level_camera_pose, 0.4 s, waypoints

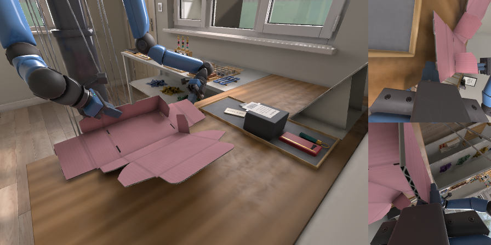R -238 305 559, 43 68 59, -61 -26 75, 7. L 21 376 755, -39 56 -73, -46 -80 -37, 0. Base. Camera 1158, 0 53 85, 100 0 0
R440576390543568559439474575007 L505594439461556427454420463000 B500500500

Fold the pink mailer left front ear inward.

R438584393553569548436495577000 L507588433461556427454419463000
